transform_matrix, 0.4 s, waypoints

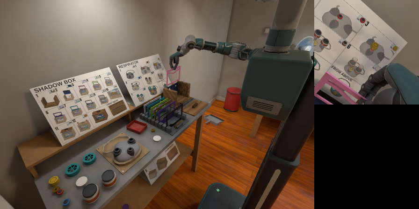R 642 -239 1118, 7 -1 -100, 100 -3 7, 0, tips 15 41 125, 24 54 125, 7 54 125, -10 42 56, -22 42 51. Base. Camera 24 702 1447, 56 -66 -50, -77 -63 -4
matrix: 0.035 0.997 0.065 0.642 0.999 -0.034 -0.010 -0.239 -0.007 0.066 -0.998 1.118; gripper: 0.000; thumb: 0.015 0.041 0.125; index: 0.024 0.054 0.125; middle: 0.007 0.054 0.125; ring: -0.010 0.042 0.056; little: -0.022 0.042 0.051
base: 0.000 0.000 0.000

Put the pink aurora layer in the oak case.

matrix: 0.027 0.998 0.055 0.642 0.999 -0.026 -0.024 -0.240 -0.023 0.055 -0.998 1.048; thumb: 0.017 0.056 0.119; index: 0.022 0.048 0.123; middle: 0.006 0.047 0.122; ring: -0.011 0.042 0.056
